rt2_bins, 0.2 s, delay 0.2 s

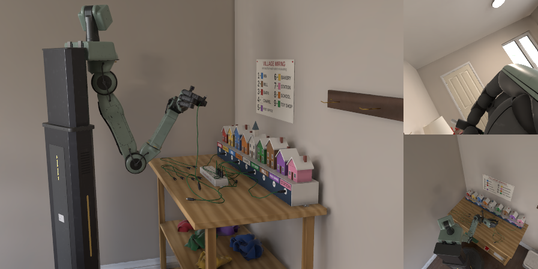R 289 -438 428, 13 -98 -14, -88 -18 43, 0, tips 22 42 128, 25 65 130, 8 54 76, -14 51 67. Base. Camera -1096 -1793 613, 70 69 -17, 70 -71 -2

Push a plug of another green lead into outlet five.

0 129 128 166 116 112 132 255 128 127 129 128 129 130 128 128 128 128 128 128 128 128 128
